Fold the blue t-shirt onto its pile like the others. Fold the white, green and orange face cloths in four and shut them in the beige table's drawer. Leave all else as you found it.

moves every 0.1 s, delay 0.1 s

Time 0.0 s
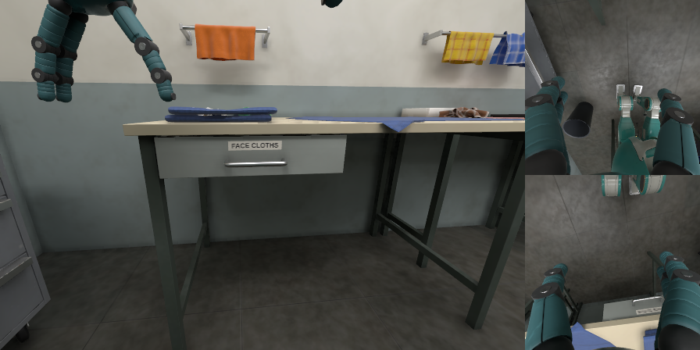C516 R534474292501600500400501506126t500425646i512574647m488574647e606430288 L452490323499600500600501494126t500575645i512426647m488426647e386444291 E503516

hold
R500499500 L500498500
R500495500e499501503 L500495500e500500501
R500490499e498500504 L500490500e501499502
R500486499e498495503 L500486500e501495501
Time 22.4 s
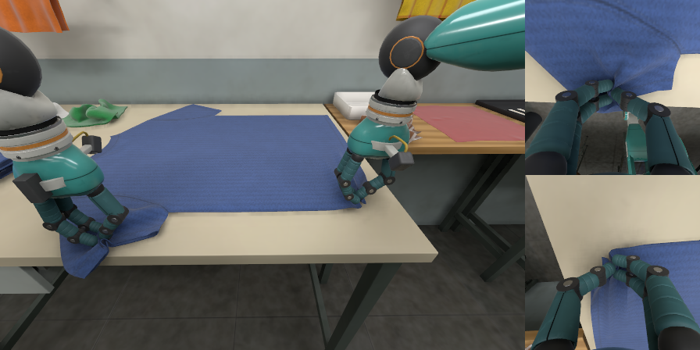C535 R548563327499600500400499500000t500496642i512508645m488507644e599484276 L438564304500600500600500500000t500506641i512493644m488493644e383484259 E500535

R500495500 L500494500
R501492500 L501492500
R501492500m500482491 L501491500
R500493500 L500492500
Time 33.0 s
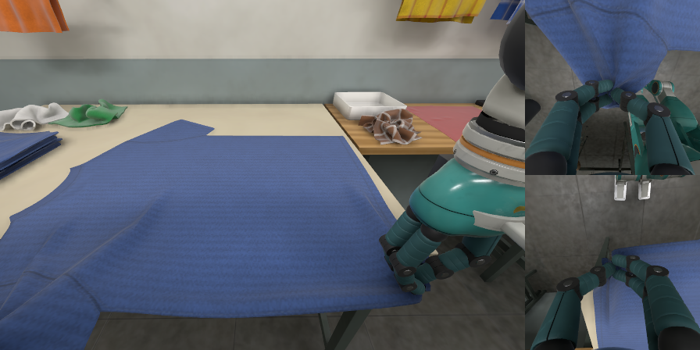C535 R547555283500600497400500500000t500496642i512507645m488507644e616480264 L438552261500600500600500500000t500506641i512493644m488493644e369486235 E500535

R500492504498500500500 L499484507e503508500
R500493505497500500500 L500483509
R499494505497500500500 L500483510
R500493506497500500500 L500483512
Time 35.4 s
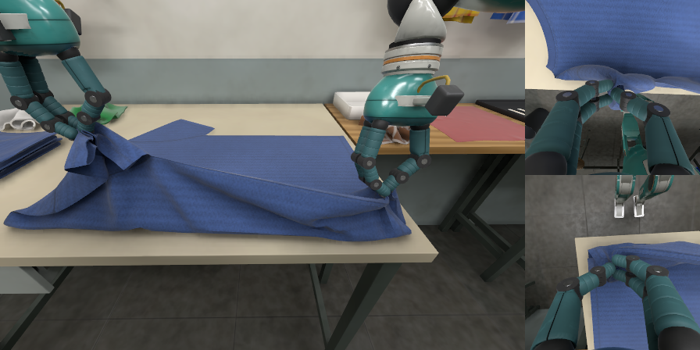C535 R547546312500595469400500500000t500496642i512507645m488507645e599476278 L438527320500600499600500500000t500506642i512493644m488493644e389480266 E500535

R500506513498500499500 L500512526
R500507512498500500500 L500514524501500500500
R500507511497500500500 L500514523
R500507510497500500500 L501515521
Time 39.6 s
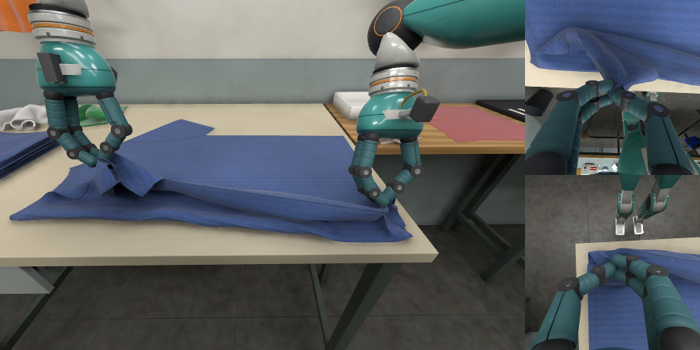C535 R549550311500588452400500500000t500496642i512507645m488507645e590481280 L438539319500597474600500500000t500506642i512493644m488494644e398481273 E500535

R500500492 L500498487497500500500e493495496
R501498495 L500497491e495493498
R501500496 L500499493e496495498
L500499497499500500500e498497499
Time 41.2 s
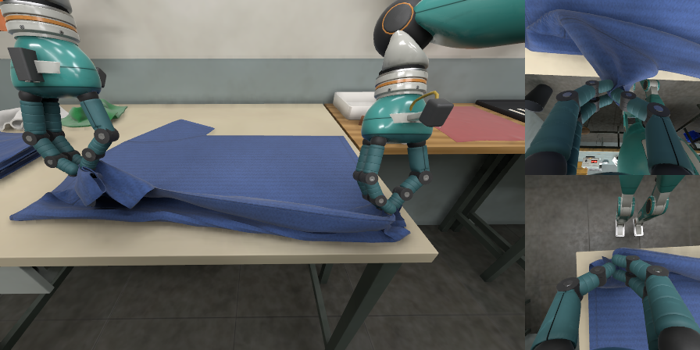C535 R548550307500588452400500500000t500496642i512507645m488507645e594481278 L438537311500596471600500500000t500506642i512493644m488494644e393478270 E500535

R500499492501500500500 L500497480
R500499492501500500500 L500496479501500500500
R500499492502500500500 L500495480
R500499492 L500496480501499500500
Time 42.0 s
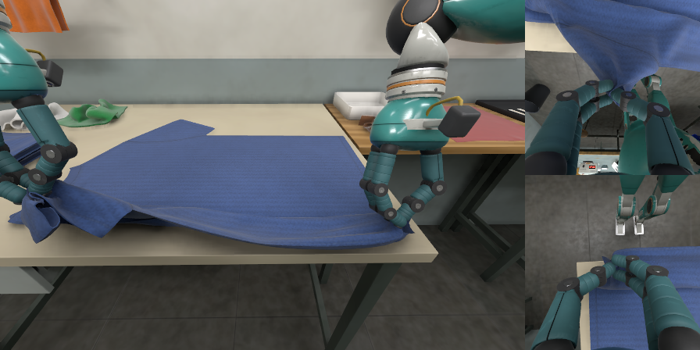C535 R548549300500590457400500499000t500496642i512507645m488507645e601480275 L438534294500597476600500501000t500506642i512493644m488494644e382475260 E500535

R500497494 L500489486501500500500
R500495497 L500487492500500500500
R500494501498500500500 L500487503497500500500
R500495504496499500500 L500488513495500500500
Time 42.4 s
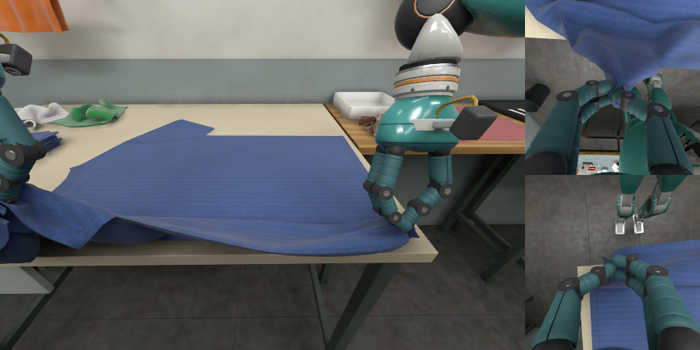C535 R548548298500591459400500500000t500496642i512507645m488507645e603479274 L438529288500598478600500501000t500506642i512493644m488494644e378472257 E500535

R499496506496499500500 L500491519496500500500
R500496506497500500500 L500493520497500500500
R500497505498500500500 L500495517498501500500
R500498504498500500500 L500497513
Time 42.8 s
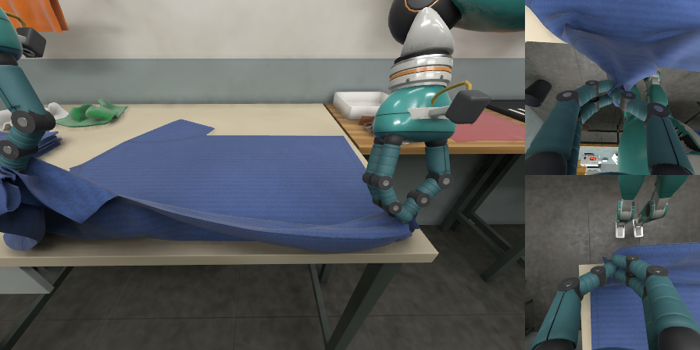C535 R548546300500589454400500500000t500496642i512507645m488507645e601479276 L438525295500596472600500501000t500506642i512493644m488494644e383471262 E500535

R500499503 L500499509499500500500e505496506
R500499502 L500499507e503493504
hold
R500500501 L500499501
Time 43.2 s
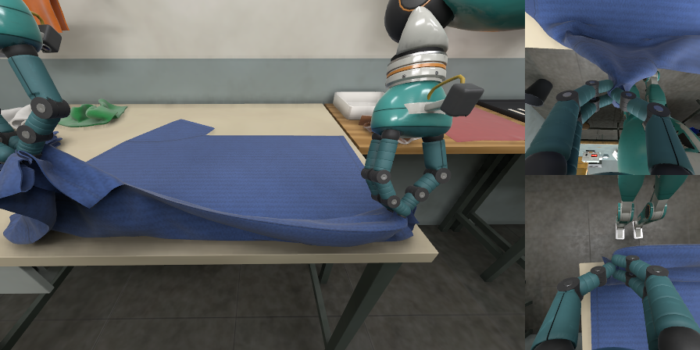C535 R548545301500588452400500500000t500496642i512507645m488507645e599479277 L438524299500595470600500500000t500506642i512493644m488494644e385470264 E500535

hold
hold
hold
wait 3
R500501501499500500500 L500502503
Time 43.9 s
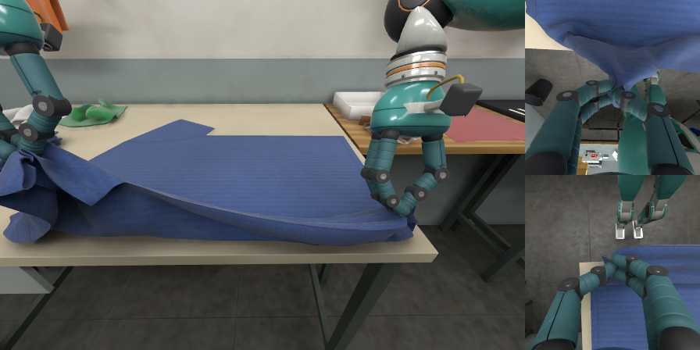C535 R548545301500588452400500500000t500496642i512507645m488507645e599479277 L438524300500596471600500500000t500506642i512493644m488494644e385470265 E500535

R500502502 L500505506
R500504504499500500500 L499508509
R500506505499500500500 L499510512
R500506505498500500500 L500511513
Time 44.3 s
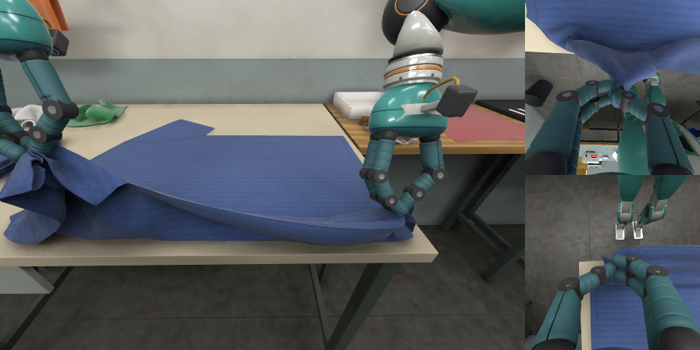C535 R548546302500587451400500500000t500496642i512507645m488507645e598480277 L438526302500596470600500500000t500506642i512493644m488494644e386471266 E500535

R501506505 L500510513
R500506505499500500500 L500510513
R500506506498500500500 L499510513
R501505506 L499511513
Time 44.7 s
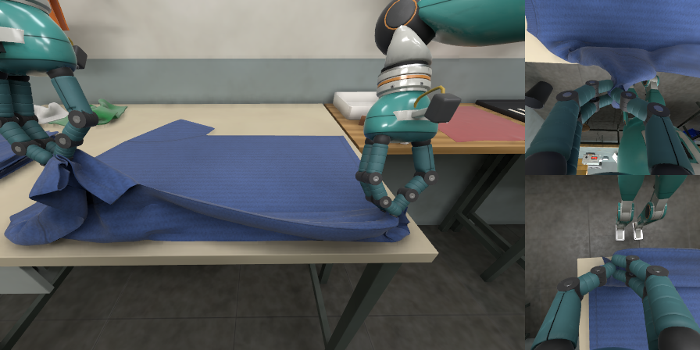C535 R548548304500586449400500500000t500496642i512507645m488507645e595481278 L438530308500595470600500500000t500506642i512493644m488494644e390473268 E500535

R500505506499500500500 L499511513
R500505506499500500500 L500510512
R500505506498500500500 L500510513
R501505506 L500510513
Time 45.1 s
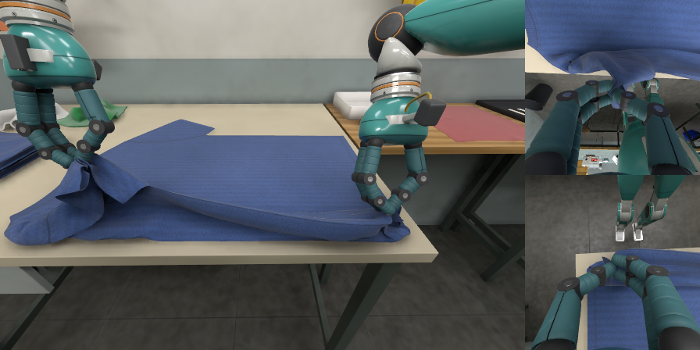C535 R548551307500585447400500500000t500496642i512507644m488507645e591483280 L437535313500595470600500500000t500506642i512493644m488494644e393475271 E500535

R500505506499500499500 L499511513
R500505506499500499500 L500510513
R500504506498500500500 L500510513501500500500
R501504506 L500510513
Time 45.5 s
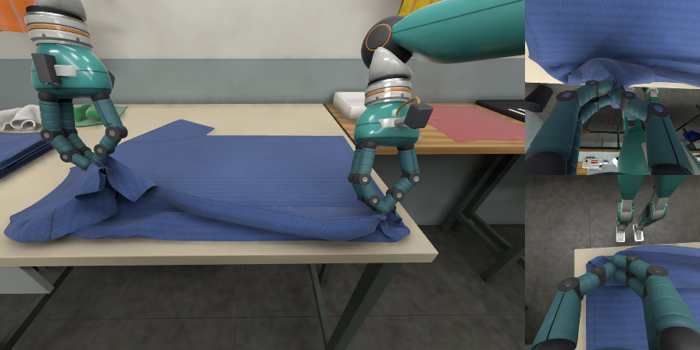C535 R549553310500583445400500500000t500496642i512507644m488507645e586484281 L437540319500595470600500500000t500506642i512493644m488494644e398477274 E500535

R501504507 L499511513502500500500
R500504507 L499510513503500500500
R500504507501500500500 L500510513503500500500
R500504506 L500510513503500500500
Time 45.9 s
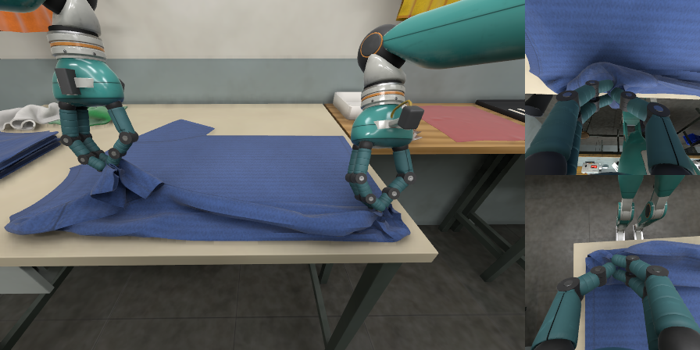C535 R549555313500583444400500500000t500496642i512507644m488507645e582485282 L437545325500596472600500500000t500506642i512493644m488494644e402479276 E500535

R501504507501500500500 L500510513503500501500
R500504507 L500510513503500500500
R500504507502500500500i500482491 L500510513503500500500
R500503507 L499510513503500500500
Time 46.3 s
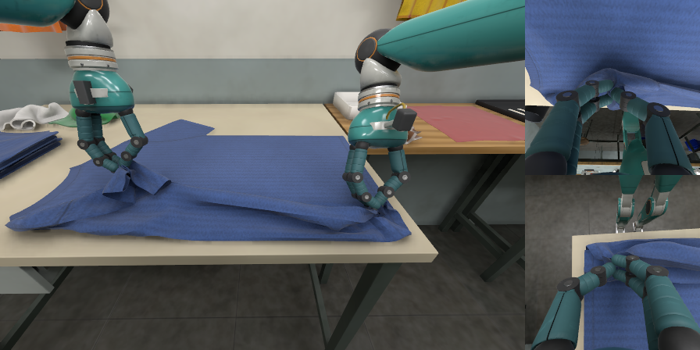C535 R549556316500583445400500500000t500496642i512507644m488507645e578486283 L437549331500597476600500500000t500506642i512493644m488494644e406481278 E500535

R500503507 L500509513503500500500
R500503507 L500510513503500500500
R501503507501499499500 L499510513503500500500
R500503508 L500510513503500500500
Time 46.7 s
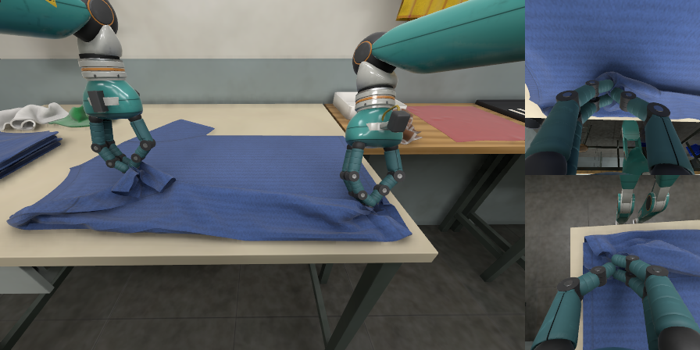C535 R549558319500584446400500500000t500496642i512507645m488507645e573487284 L437554336500598480600500500000t500506642i512493644m488494644e411483280 E500535

R500503508501500500500 L500510512503500500500
R500502506 L500509511
R501502505501500500500 L500506509502500501500
R501501504 L500504506502500501500
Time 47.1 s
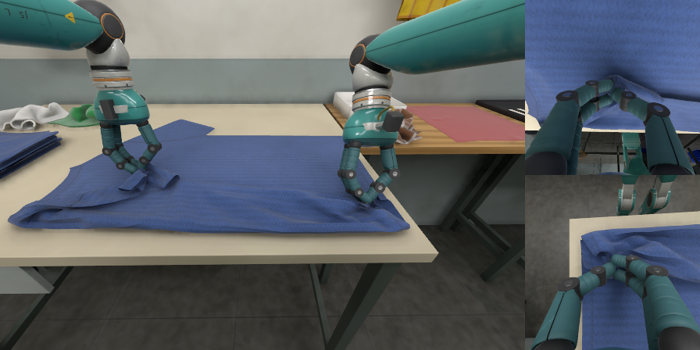C535 R549559322500585447400500500000t500496642i512507645m488507645e567487284 L437558342501599483600499500000t500506642i512493644m488494644e417484281 E500535

R500501503501500500500 L500503504502500500500
L499502503
hold
hold
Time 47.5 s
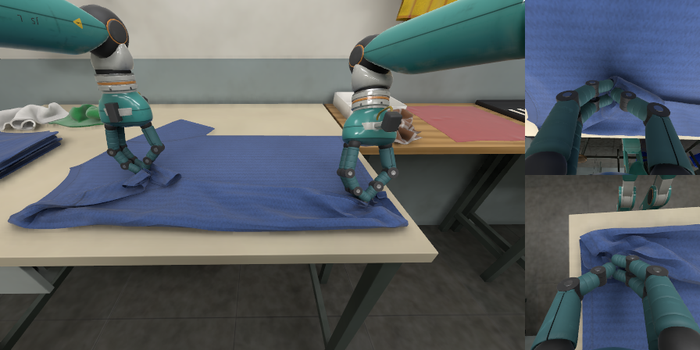C535 R549559323500585448400500500000t500496642i512507645m488507645e565487284 L437559344500599485600500500000t500506642i512493644m488494644e419485282 E500535

hold
L500500500
R500500502503500500500
R501501506508500500500 L500502502502500500500
R502501509512500500500 L500502503503500500500
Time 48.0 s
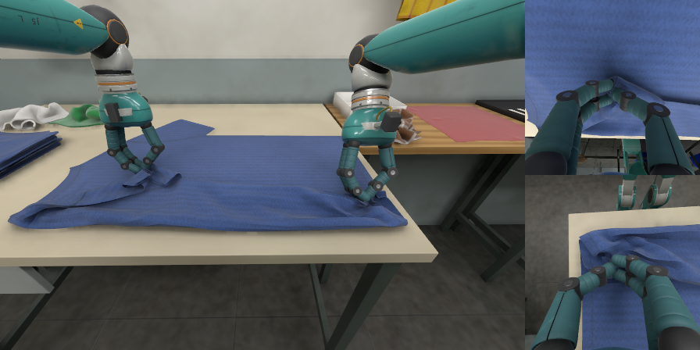C535 R549559324500586449400500500000t500496642i512507645m488507645e567487284 L437559344500599485600500500000t500506642i512493644m488494644e419485282 E500535

R501501509513500500500e531491497 L500503503503500500500
R500501507510500501500 L500502502503499500500
hold
R500501501501501500500 Lm500516492
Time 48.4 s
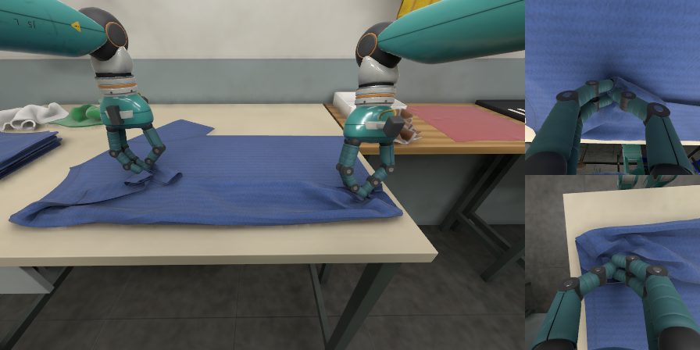C535 R549560328501594465400500499000t500496642i512507645m488507645e579484283 L437560345500600490600500500000t500506642i512493644m488494644e417485281 E500535

hold
R501500500500500500500
hold
hold
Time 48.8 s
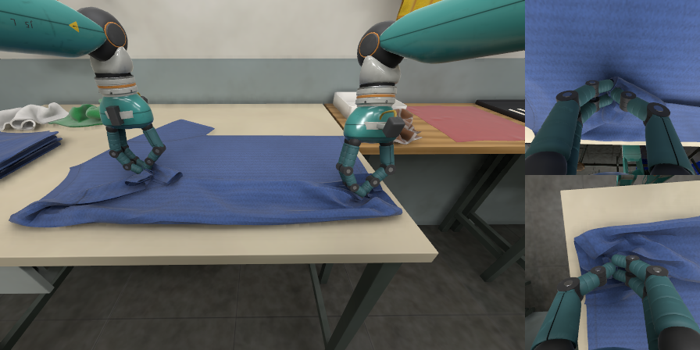C535 R550560328500594466400500500000t500496642i512507645m488507645e580484283 L437560345500600490600500501000t500506642i512493644m488494644e417485281 E500535

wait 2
Rt500515492i500486494m500486494 Lt500483490i500515493m500514493
Rt500513494i500488495m500488495 Lt500484492i500514494m500513494
R501500500501500500500t500508496i500492496m500492496 Lt500489495i500510496m500509496
R502500500t500497501i500501500m500501500 L500501501t500501501i500499500m500499500
R502501500t500489503i500507501m500507501 Lt500509503i500493502m500493502
R502501500501500500500t500489503m500507501 Lt500511503i500491501m500491502
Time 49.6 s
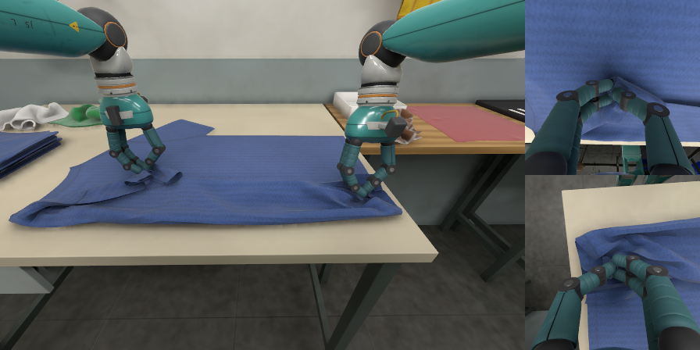C535 R550560328500594466400500500000t500495642i512508645m488507645e581484283 L437561345500600490600500501000t500506642i512492645m488493645e417485281 E500535

Rt500487502i500510501m500511501 Lt500514503i500490501m500489502
R501499500t500494501i500505501m500506501 Lt500507501i500494501m500494501
R501499500501500500500t500494500i500506500m500506500 Lt500505500i500495500m500494500
R501500501t500496500i500504500m500504500 Lt500503500i500496500m500496500
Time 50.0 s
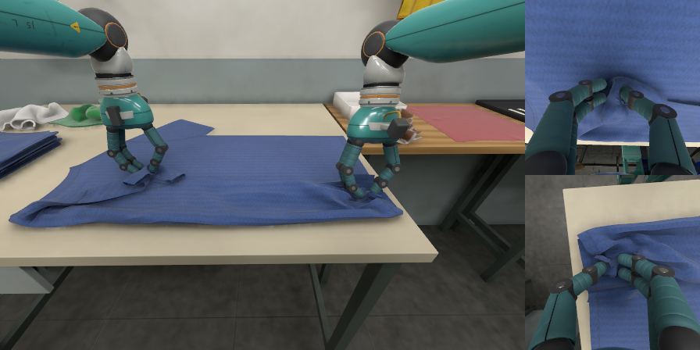C535 R551560328500595467400500500017t500482645i512516646m488517646e582483283 L437561345500600490600500501020t500519646i512483646m488483647e417485281 E500535

R501500501t500495500i500506500m500505500 Lt500504500i500495500m500495500
R501500500501500500500t500496500 Lt500504500i500496500m500496500
Rt500495500i500506500m500506500 L500500501t500505500i500495500m500495500
R501500500 Lm500496500
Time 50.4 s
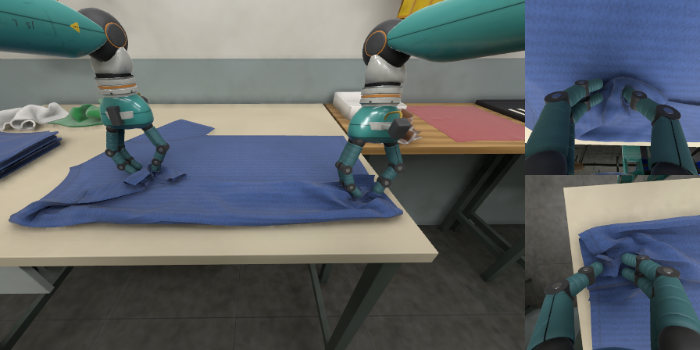C535 R551560328500595469400500500027t500477645i512522646m488521646e583483282 L437561345500600490600500501028t500523645i512478646m488478646e417485281 E500535

R501500501501500500500t500495500i500506500m500506500 Lt500505500i500495500m500494500
Rt500496500i500504500 Li500496500
R500498501503500500500t500495500i500505500m500505500 L500499501t500505500i500495500m500495500
R500496502505500500500t500496500m500504500 L500497501501500500500i500496500m500496500
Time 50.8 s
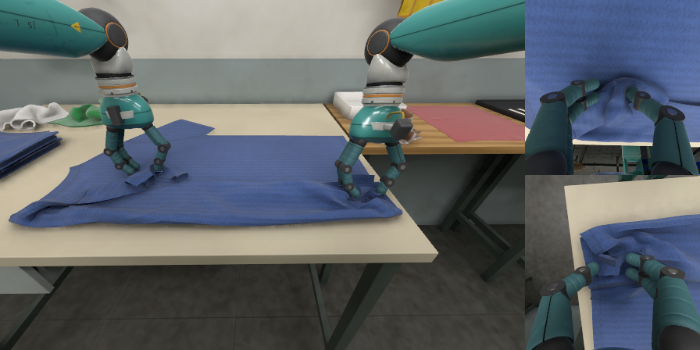C535 R552560328500595470400501500038t500472645i512527646m488527646e584483282 L437561346500600490600500501039t500528645i512473646m488473647e418485281 E500535

R500490505508500501500t500497500i500503500 L501490503503500500500t500503500i500497500
R500484509511500501500t500498500i500502500m500502500 L500484505504500500500t500502500i500498500m500498500
R500479511511500500500 L500479506503500500500
R500479512509500500500t500498500i500502500m500502500 L501478506503500500500t500502500i500498500m500498500
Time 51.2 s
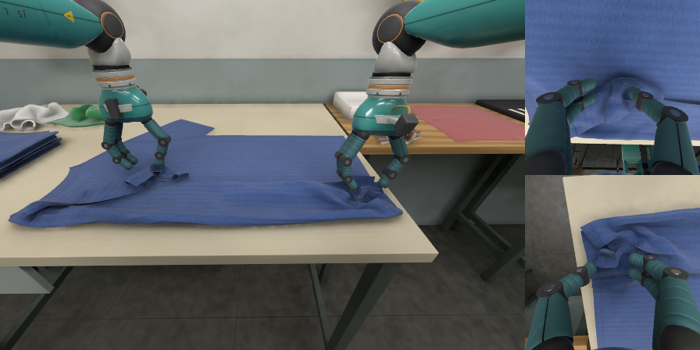C535 R552556331500598482400500500046t500468645i512531646m488531646e590480281 L437556347500600494600500501046t500532645i512469646m488469647e415483281 E500535

R500479513508500500500 L501477507503500500500
R500479513507500500500 L501478507502500500500t500501500m500499500
R500482511506500500500 L501481506502500500500
R500486508504500500500 L500485504
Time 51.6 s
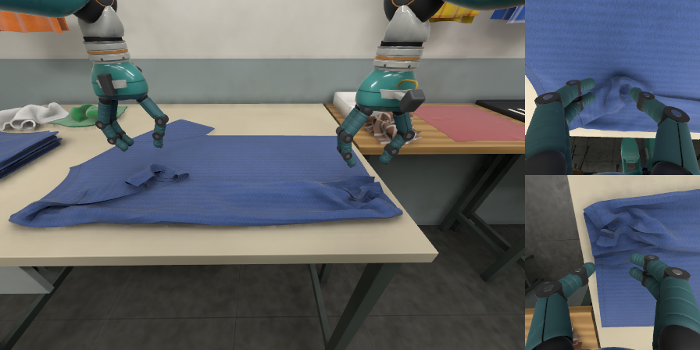C535 R552546337500600495400500500049t500467645i512532646m488532646e594474280 L437547350500600498600500501049t500534645i512468646m488468647e414478281 E500535

R500490506503500500500 L500490503
R500493504502500500500 L500493503501500500500
R500497502501500500500 L501496501
hold
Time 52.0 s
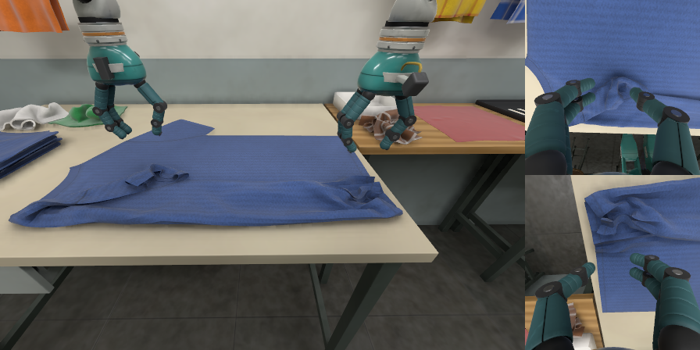C535 R551542339500600500400500500049t500466645i512532646m488533646e595472280 L437542352500600500600500501049t500534645i512468646m488468647e413476282 E500535

L500500500
hold
B501500500
B507500500
B519501501
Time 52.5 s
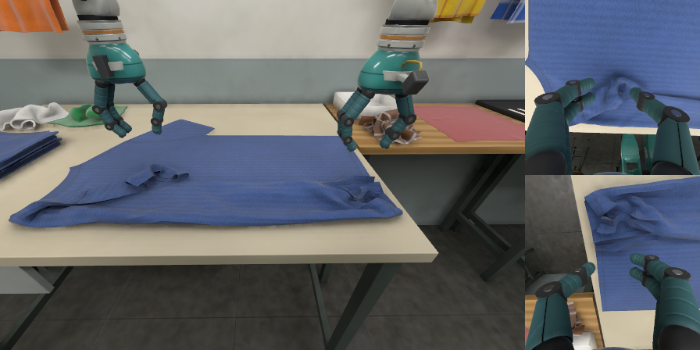C535 R551541340500600500400500500049t500466645i512532646m488533646e595472280 L437541352500600500600500501049t500534645i512468646m488468647e413475282 E500535

B532501501
B544501501
B553502501
B558502502
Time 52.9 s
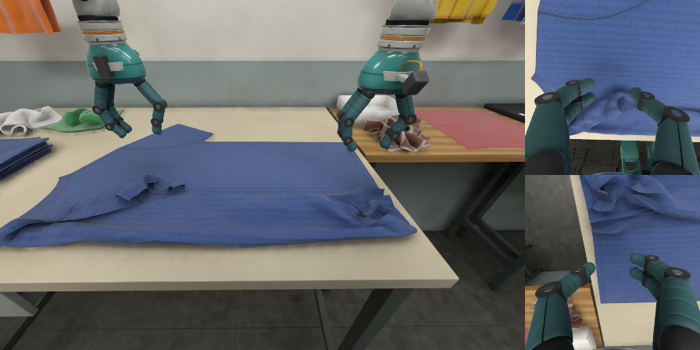C535 R552541340500600500400500500049t500466645i512532646m488533646e595472281 L437541352500600501600500501049t500534645i512468646m488468647e413476282 E500535

B560502502
B560502501
B556502501
B549501501
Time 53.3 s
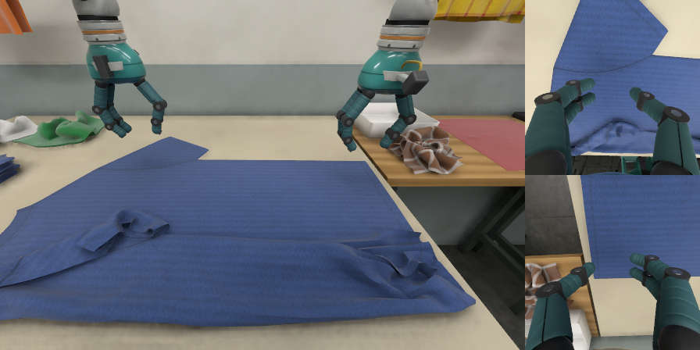C535 R552541340500600500400500500049t500466645i512532646m488533646e595472280 L437541352500600500600500501049t500534645i512468646m488468647e413475282 E500535

B539501501
B527501501
B514500501
hold
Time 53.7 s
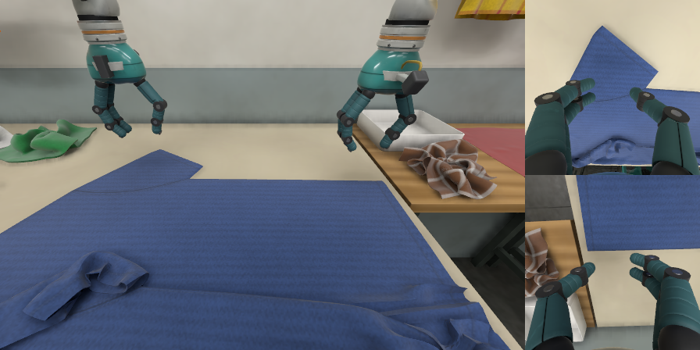C536 R552542340500600499400500500049t500466645i512532646m488533646e595472279 L437541352500600500600500501049t500534645i512468646m488468647e413475281 E500535

hold
hold
R500500501
hold
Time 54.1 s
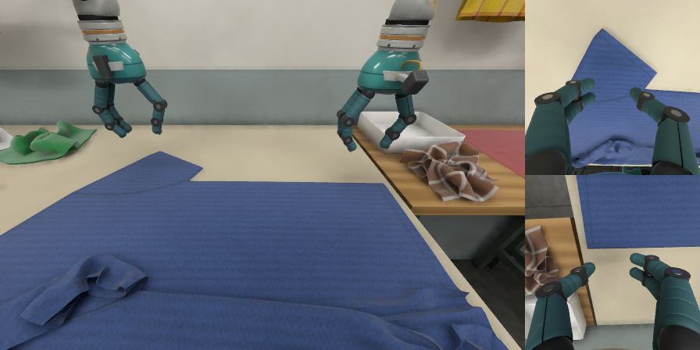C535 R551541340500600500400500500049t500466645i512532646m488533646e595472281 L437541352500600500600500501049t500534645i512468646m488468647e413475282 E500535

hold
hold
hold
hold
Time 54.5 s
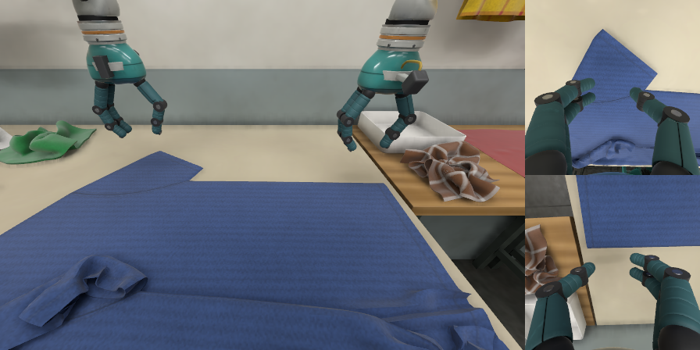C535 R552541340500600500400500500049t500466645i512532646m488533646e595472280 L437541352500600500600500501049t500534645i512468646m488468647e413475282 E500535

hold
R500498500 L500498500
R500497500e505500502 L500497500e493501502
R500497500e509503505 L500497500e487504504
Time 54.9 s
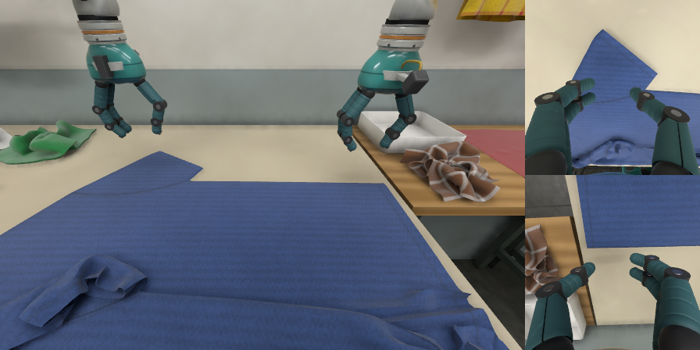C535 R552541340500600500400500500049t500466645i512532646m488533646e595472280 L437541352500600500600500501049t500534645i512468646m488468647e413475282 E500535

R500500500500500500500e512508508 L500500500500500500500e483509506
Re513508508 L500495502e481509506
Re512510509 L500497500e483511507
Re511512508 Le485513507
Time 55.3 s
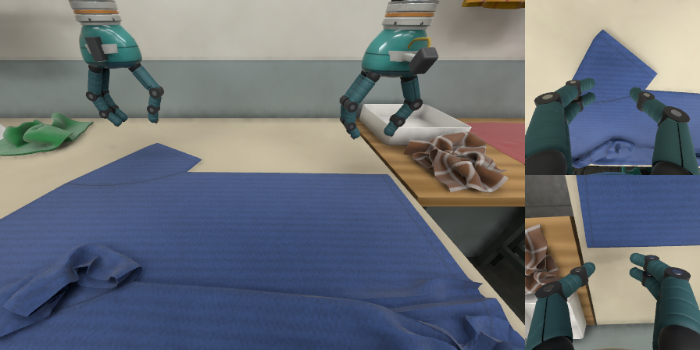C535 R552534340500600500400500500049t500466645i512532646m488533646e599468283 L437534352500600501600500501049t500534645i512468646m488468647e407472284 E500535

R500498500e509513508 L500497500e487513507
R500499500e507513507 L500499500e490513506
R500500500e505512506 L500500500e493512505
Re503509504 Le496509504
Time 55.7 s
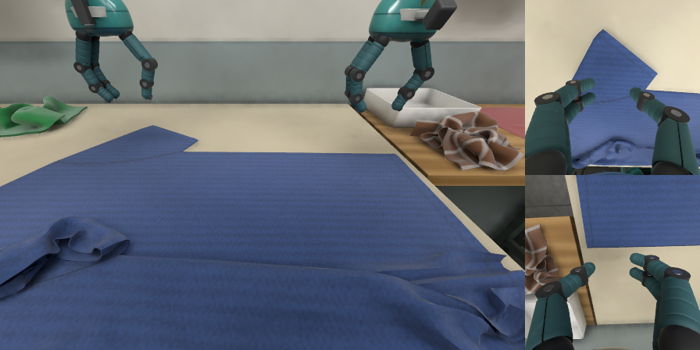C535 R552522341500600500400500500049t500466645i512532646m488533646e603462288 L437522353500600501600500501049t500534645i512468646m488468647e401466288 E500535

R500501500499500500500e501507503 L500501500499500500500e498507503
Re500504502 Le499504502
hold
hold
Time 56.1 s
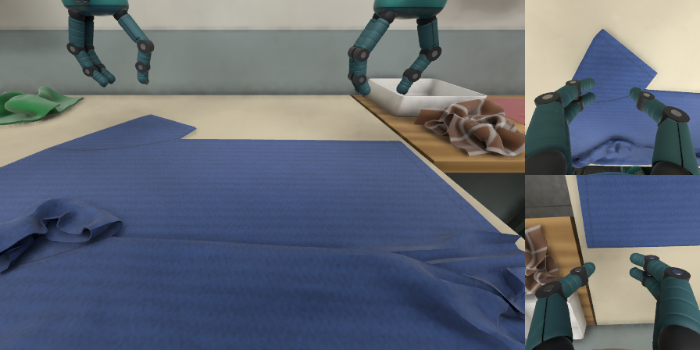C535 R552517342500600500400500500049t500466645i512532646m488533646e605460290 L437517354500600500600500501049t500534645i512468646m488468647e399464290 E500535

hold
hold
hold
E500508
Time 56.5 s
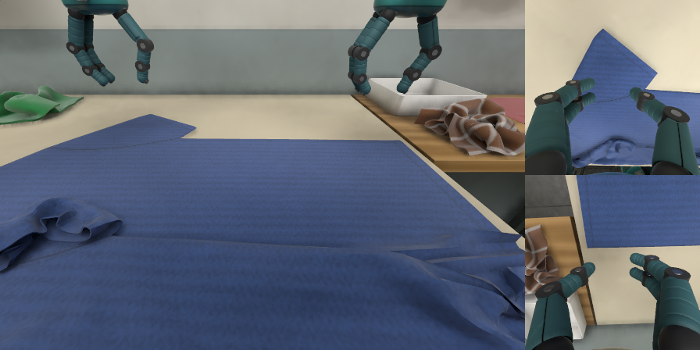C535 R552517342500600500400500500049t500466645i512532646m488533646e605460290 L437517354500600500600500501049t500534645i512468646m488468647e399464290 E500535

E500528
E500548
E500554
E500539
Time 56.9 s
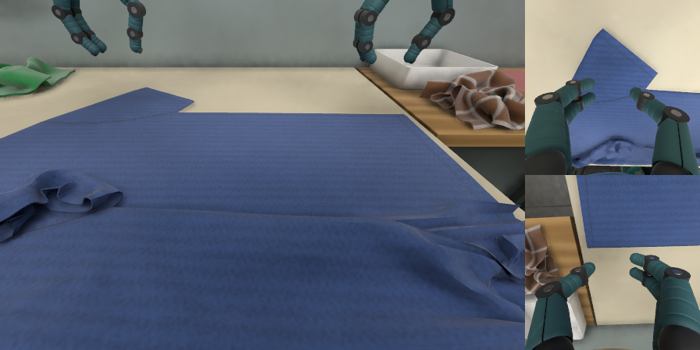C543 R552514343500600500400500500049t500466645i512532646m488533646e604457291 L437514356500600500600500501049t500534645i512468646m488468647e399461292 E500543

hold
hold
hold
hold
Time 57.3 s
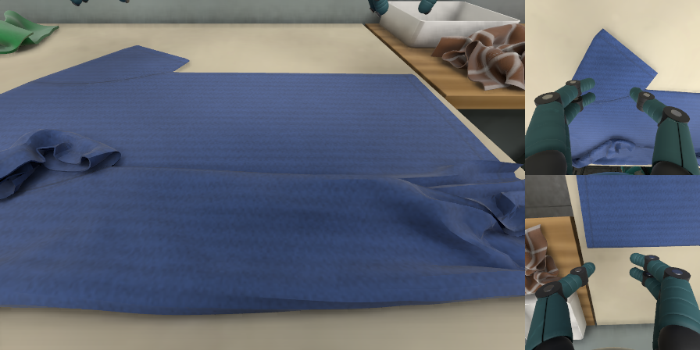C549 R552512345500600500400500500049t500466645i512532646m488533646e604455293 L437512357500600500600500501049t500534645i512468646m488468647e399459293 E500549

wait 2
L500500490
L501500480499500500500t500499500
L501501469498500500500t500496500i500503500m500503500
L501501461497500500500t500497500
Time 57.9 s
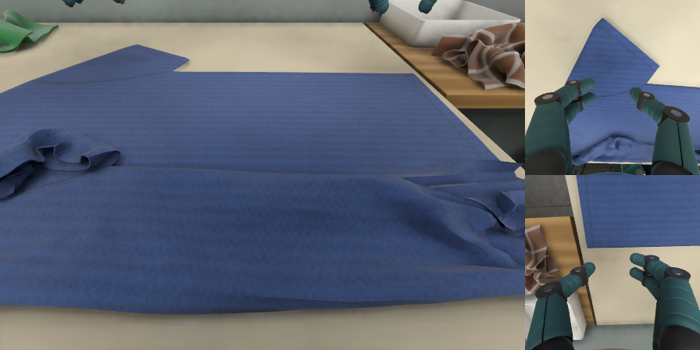C549 R552512345500600500400500500049t500466645i512532646m488533646e604455293 L438512351499600500600501501049t500533645i512468646m488468647e396459291 E500549

L501501457t500494499i500505499m500505499
L501501457497501499500t500498500i500503500m500503500
L501502457t500496500i500503500m500503500
L502502457497500500500t500492498i500506499m500506499
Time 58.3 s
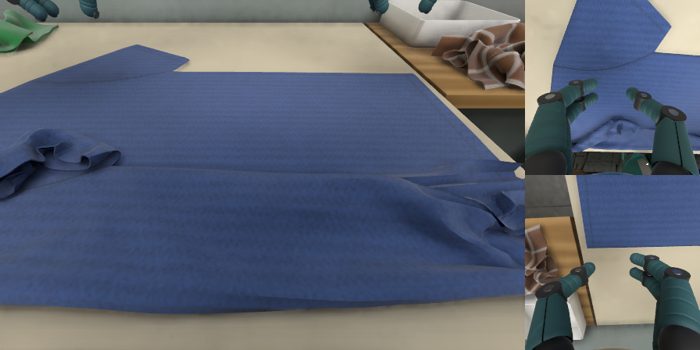C549 R552512345500600500400500500049t500466645i512532646m488533646e604455293 L438512332500600497600500500040t500528645i512472646m488472646e387459283 E500549

L502502457496500500500t500498500i500501500m500501500
L502502457496500500500t500493498i500506499m500506499
L501503458497500500500t500500501i500500501m500500501
L502503458496500500500t500494499i500505499m500505499
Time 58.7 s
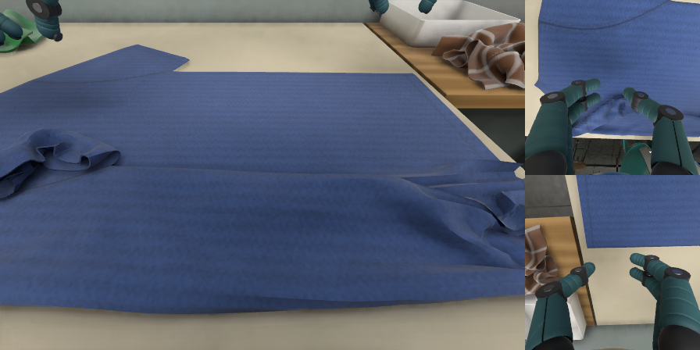C549 R552512345500600500400500500049t500466645i512532646m488533646e604455293 L439513313499600493600501500030t500523644i512476646m488476646e379458275 E500549

L502503457496500500500t500502501i500499500m500499500
L501503458496501499500t500493499i500506499m500506499
L501504461496501499500t500500501i500501501m500501501
L501505463495500500500t500498501i500503501m500503501e493494489
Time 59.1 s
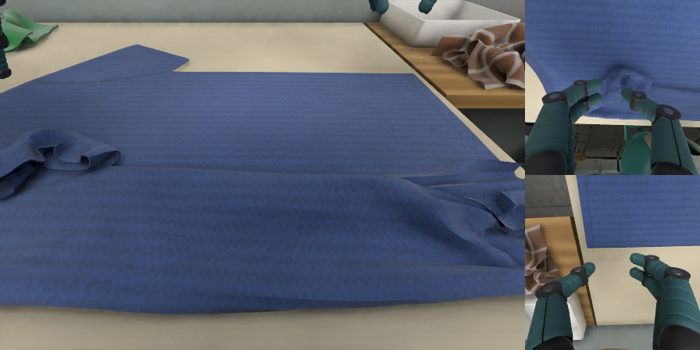C549 R552512345500600500400500500049t500466645i512532646m488533646e604455293 L440514295500599488600500499024t500519644i512479645m488479645e374456268 E500549

L501508463496500500500i500503501m500503501
L501510463497500500500t500496499i500503499m500503499
L501509473t500498500i500502500m500503500
L501507486498500500500t500495498i500504499m500504499
